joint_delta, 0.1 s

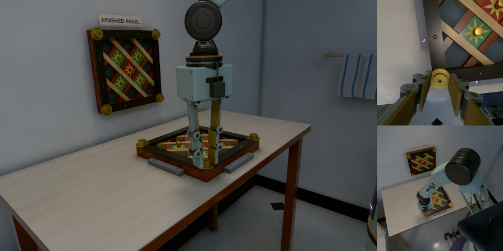R joints -37 29 127 0 24 -128, 499 355 69, 0 0 -100, -26 -97 0, 36. Torso joints 23. Base. Camera 92 876 359, 64 -71 -29, -75 -66 -3

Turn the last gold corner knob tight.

R500500500499500351500 B500500500
